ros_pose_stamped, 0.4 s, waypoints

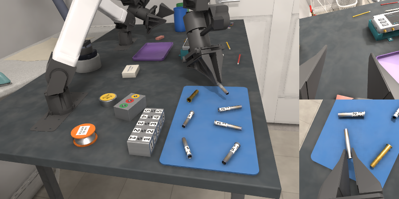R 466 -215 933, 23 -50 -83, -85 -51 7, 11. L 265 325 996, 89 -22 -39, -35 -90 -28, 75. Camera 447 -806 1204, -23 85 -48, 97 21 -10
right_pose: {position: {x: 0.4664, y: -0.2147, z: 0.9325}, orientation: {x: 0.838, y: -0.462, z: 0.234, w: 0.171}}
right_gripper: {position: 0.0107}
left_pose: {position: {x: 0.2654, y: 0.3249, z: 0.9961}, orientation: {x: -0.802, y: 0.227, z: -0.552, w: 0.017}}
left_gripper: {position: 0.0750}

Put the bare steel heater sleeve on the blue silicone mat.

right_pose: {position: {x: 0.4644, y: -0.2219, z: 0.9160}, orientation: {x: 0.840, y: -0.467, z: 0.222, w: 0.165}}
right_gripper: {position: 0.0095}
